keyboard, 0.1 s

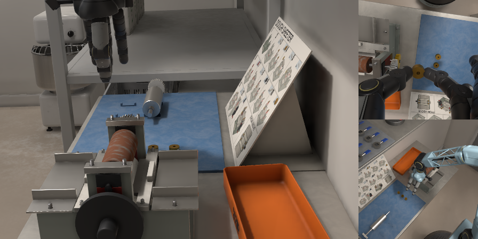R -160 261 1024, 0 100 0, -5 0 100, 17, tips 0 -21 175, 30 98 175, 0 19 178, -30 98 175. Camera 503, -1 35 94, 100 4 0

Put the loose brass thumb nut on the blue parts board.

> a2 f3 w11 e9 x15
